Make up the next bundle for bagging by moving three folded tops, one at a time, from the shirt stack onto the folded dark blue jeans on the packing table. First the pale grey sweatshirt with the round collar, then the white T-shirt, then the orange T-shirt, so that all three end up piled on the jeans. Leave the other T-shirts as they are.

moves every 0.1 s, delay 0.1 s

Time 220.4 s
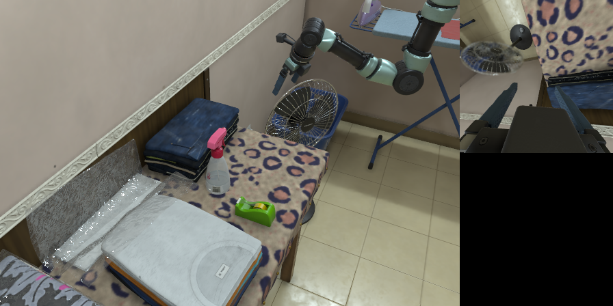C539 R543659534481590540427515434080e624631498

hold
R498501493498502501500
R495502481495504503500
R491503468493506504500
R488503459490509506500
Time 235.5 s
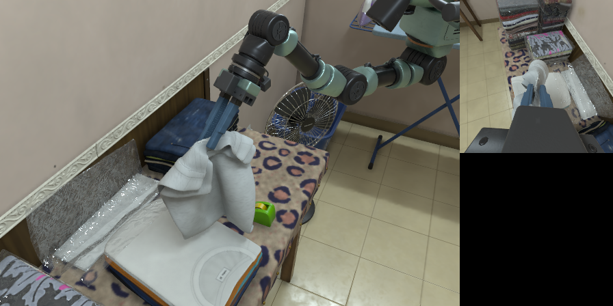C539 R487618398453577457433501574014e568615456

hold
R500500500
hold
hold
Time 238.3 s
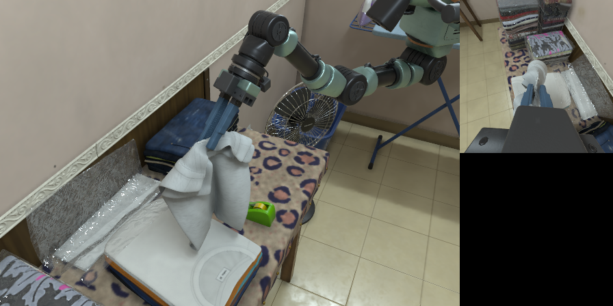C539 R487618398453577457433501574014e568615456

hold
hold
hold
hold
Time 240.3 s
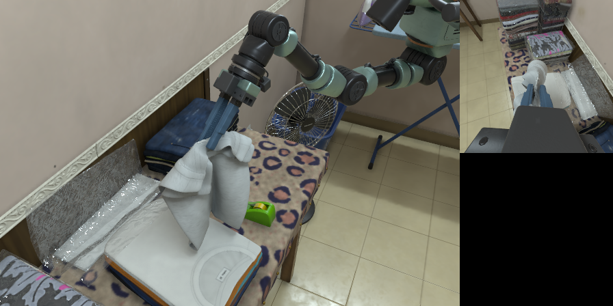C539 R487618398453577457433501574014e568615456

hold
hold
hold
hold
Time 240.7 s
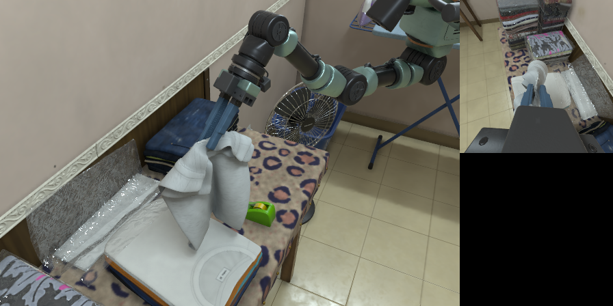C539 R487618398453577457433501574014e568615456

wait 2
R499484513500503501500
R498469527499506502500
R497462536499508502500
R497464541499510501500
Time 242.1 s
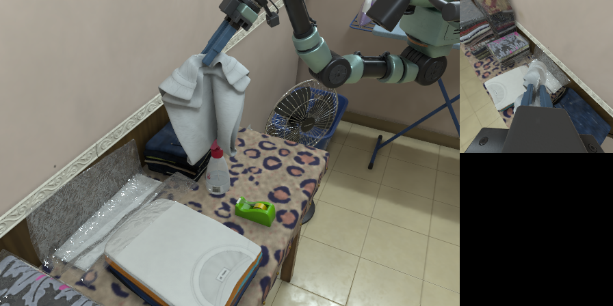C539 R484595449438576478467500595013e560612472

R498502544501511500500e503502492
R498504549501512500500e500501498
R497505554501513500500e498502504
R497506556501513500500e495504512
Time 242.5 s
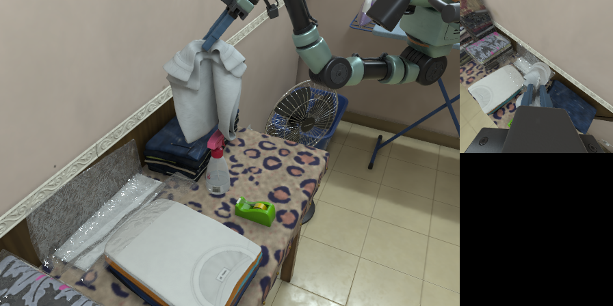C539 R482596470436576489483500599013e561613470

R497506556501513500500
R497507557501513500500
R498507557501513500500
R498507556500513500500
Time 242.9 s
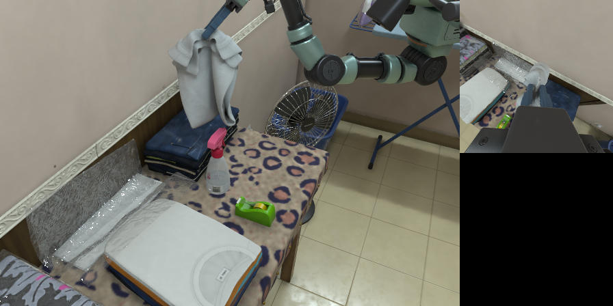C539 R481599495435576502502500600013e558615478

R498507556500512500500
R500508556501511500500
R502508555501511501500
R504509555501510501500
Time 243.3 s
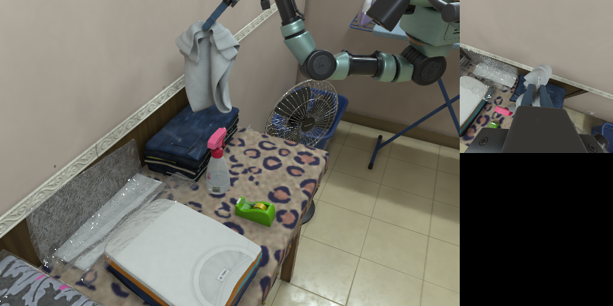C539 R481603520437576513520500598013e556617489

R507511554500508500500
R510513553500506500500
R512514552501505500500
R514515550501504500500
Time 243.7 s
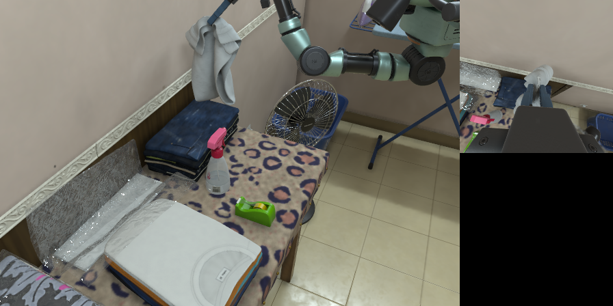C539 R483608544438576521532500595013e556620500

R516516549
R518517548
R518521546
R516529540500499500500e505515518
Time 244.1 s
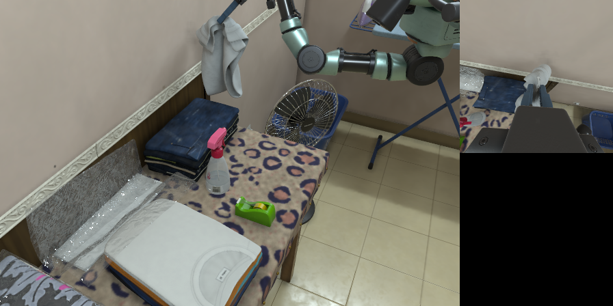C539 R490616567439576523535499594013e557625511

R512538532500498500500
R507546519501496500500
R502551508501494499500
R499553500500493499500
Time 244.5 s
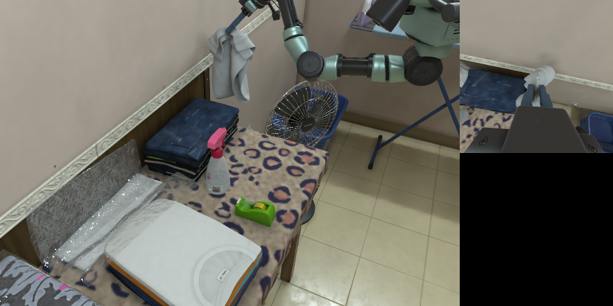C539 R496632581438576521531499595013e560635517

R496552493500493499500
R493550486500493499500
R490544478499495500500
R485530468e504520475
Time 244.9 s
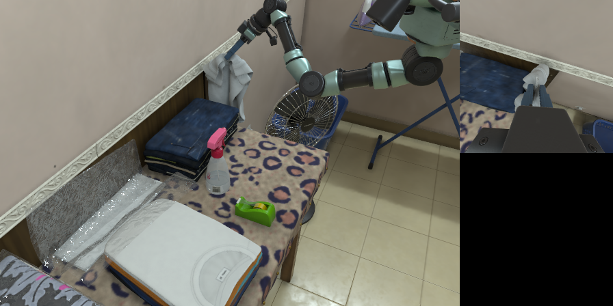C539 R494656578438577514521499598013e564649515

R481517458500500500500
R480507454500502499500
R479502454500503500500
R478501455500504500500
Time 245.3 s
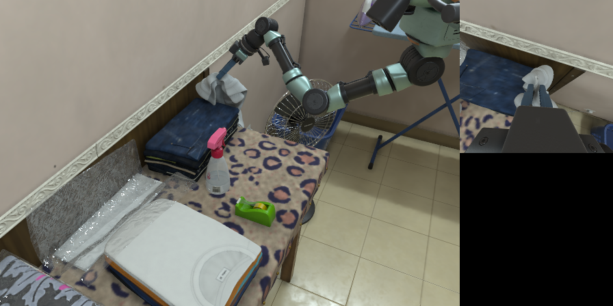C539 R486666561438577514521499598013e565657503

R478502455500504500500
R479503456500504500500
R480503457500505501500
R480504458499505501500
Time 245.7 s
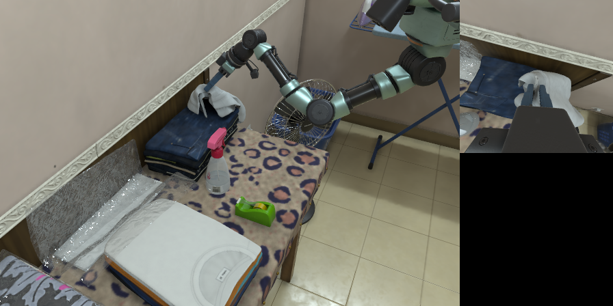C539 R476667542439577518527499596013e566658492

R480507459499505500500
R482510462500504500500
R484514465
R486520470
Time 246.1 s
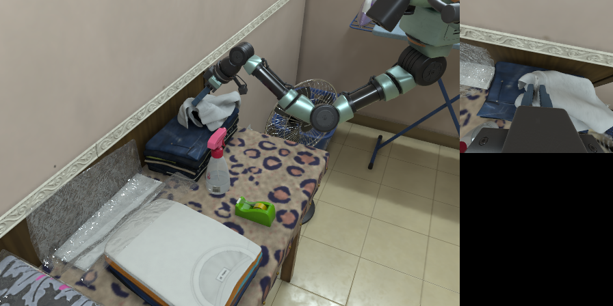C539 R468670524441577522534499594012e567657484

R488525476500498501500
R491527482500497501500
R494526487499497500500
R496526492499497500500
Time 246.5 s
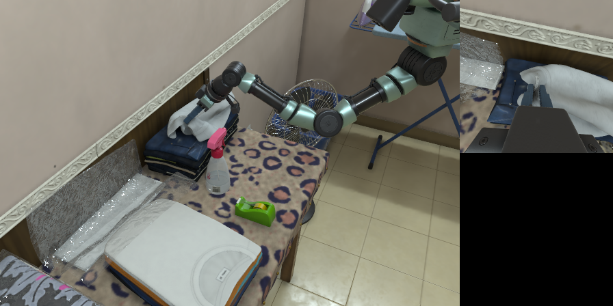C539 R462681513439577521532499595012e569659481

R496522492500495500500
R495514488500493500500
R495511486499492499500
R494510484499491499500
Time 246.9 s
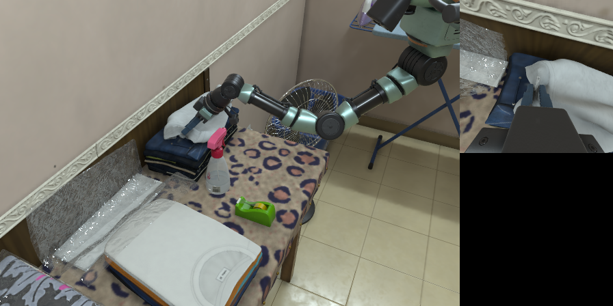C539 R460688509437576518526499597013e570662481

R494509485499492499511
R495508487499494499500
R496508488499495498528
R496506491499496499500
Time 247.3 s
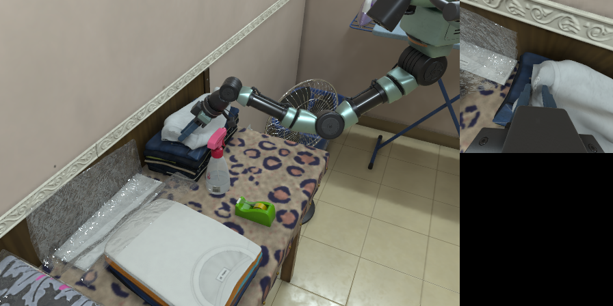C539 R458690504436576511516498599025e570661481

R496506494499496499521
R496506493499495499500
R496505495499495499500
R497503496499496499500
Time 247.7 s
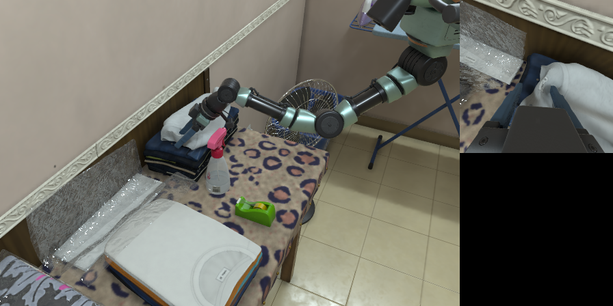C539 R457690500436577508510498599060e569660481

R497502496499497499500
hold
hold
hold
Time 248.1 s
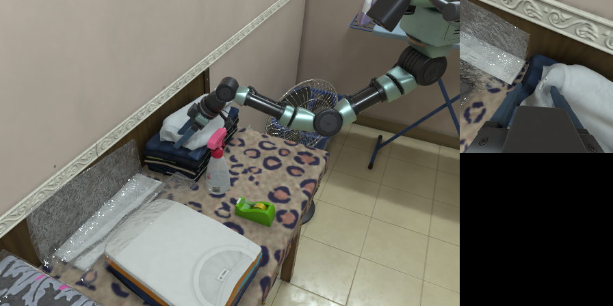C539 R456689499436577505507498600060e568659482

hold
R499496498
R500488498499499500520
R500475499499498500500
R501462499499498500500
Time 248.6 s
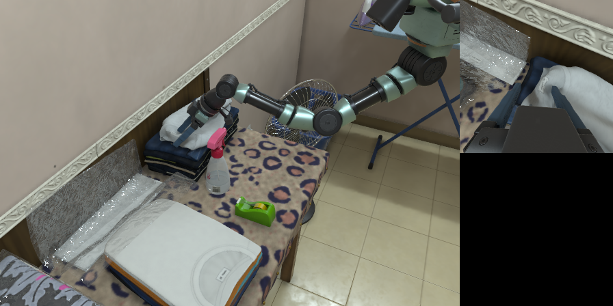C539 R456686498437577504506499600073e568658482

R502453500500498500500
R503450497500497500500
R506452488500495500500
R510459477500492499500
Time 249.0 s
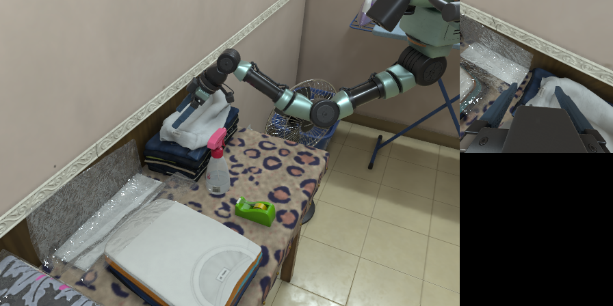C539 R457665497436577501501499600080e564650481

R514471464500489499500
R517484455500488499500
R519494451500487499500
R520498450500487500500e511507478
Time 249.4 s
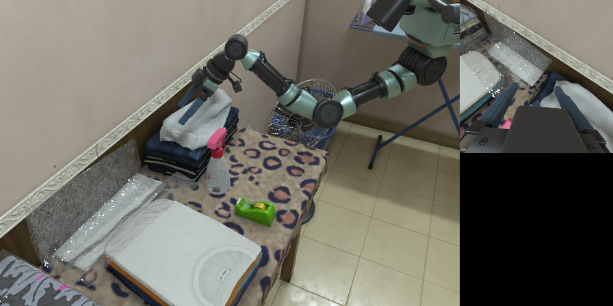C539 R464654480438578491485499599080e564647476

R520500450500487500500
R520502450500487499500
R520504450500487499500
R520506450500486499500
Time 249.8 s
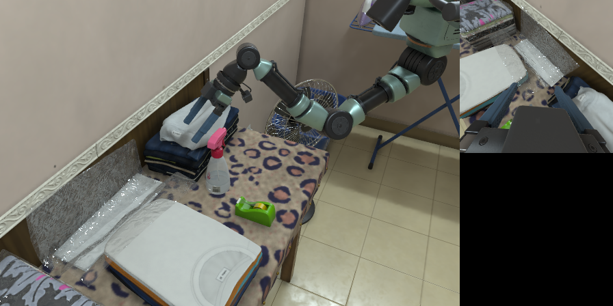C539 R472654458441578479465499594080e569650467

R520509451499486499500
R521510451499487499500
R521512452500487500500
R520514453500486500500
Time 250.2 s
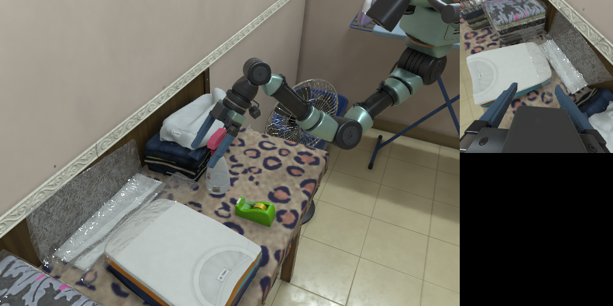C539 R482658436447578467447500585080e574654461

R520516453500486500500
R520517453500487500500e514506488
R521518453499487500500e513505488
R521520454499487499500
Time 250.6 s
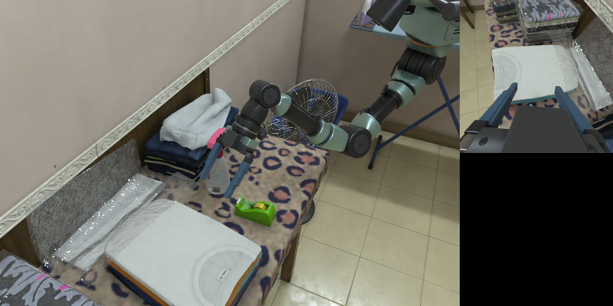C539 R491665414455578457430500572080e580657456

R520519456500487500500
R519517458500487500500
R516515466500490500500
R512511475499493500500
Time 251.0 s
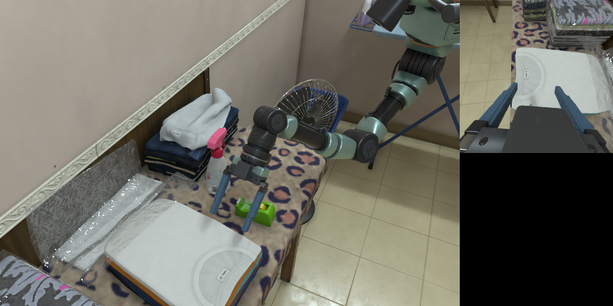C539 R499673395465578449418500557080e584658452

R506506487499496500500
R502501496
hold
hold
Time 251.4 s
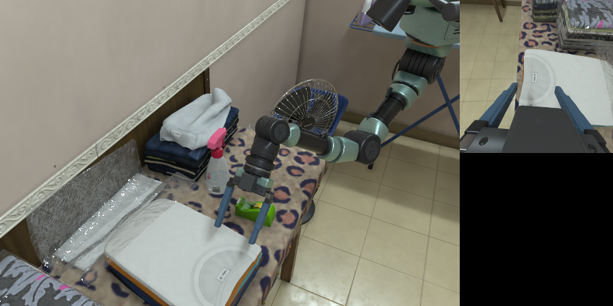C539 R502675390467578447415500553080e585658451

R496510494
R491521487
R488528482
R487529480499500501500
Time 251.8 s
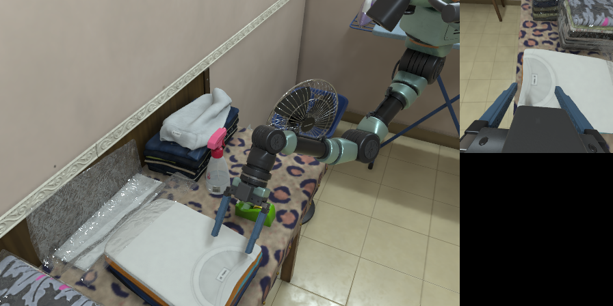C539 R499682386468578447415501553080e584657451

R489528483
R491524486
R493520491
R496518495
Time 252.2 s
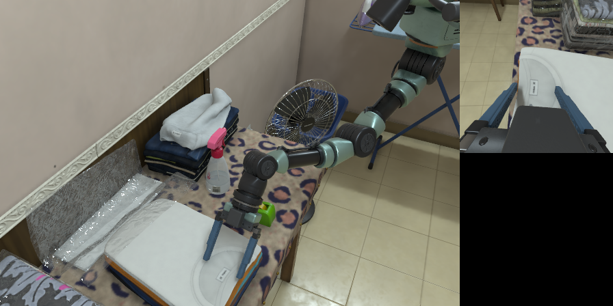C539 R495693379467578446415501553080e581652451

R498517498
R499516499499500501490
R500512500499500500490
R501507500500500499490
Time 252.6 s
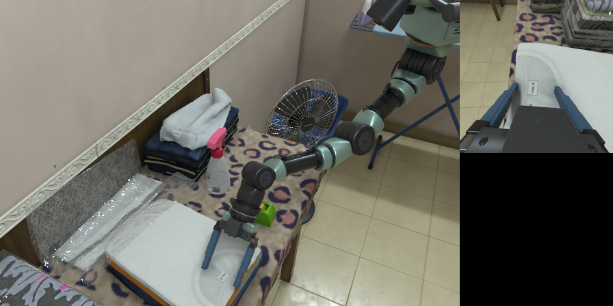C539 R494700378466577445415500553072e580652452

R502506500501500499490
R502506500501500499490
R503507500501500499490
R503506500500500499490
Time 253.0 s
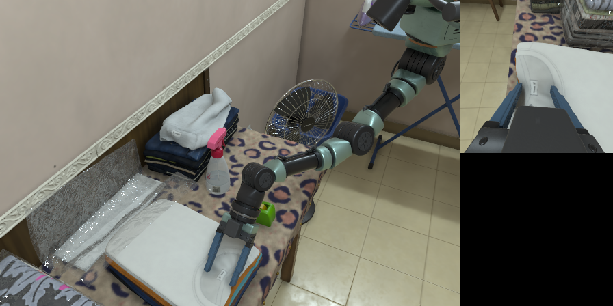C539 R493700378466576445415500553054e579652452

R503507500500499499490
R503508500501499498490
R503507500501500498490
R503507500501500498490
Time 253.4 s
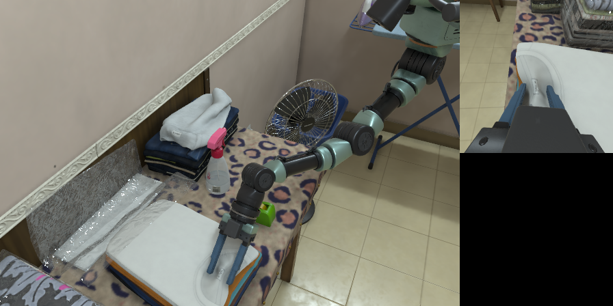C539 R493700378466576445415500553038e580652452

R503507500501500498490
R503506500501499498490
R504506499501499499490
R504506499501500499490
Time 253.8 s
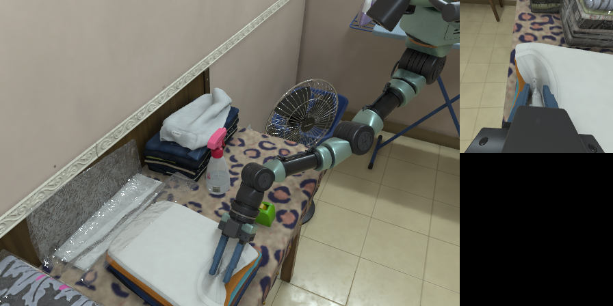C539 R493700378466576445415500553023e579652452

R504506500501500498490
R504507500501499498490
R503507500501499498491
R503506500501500498491
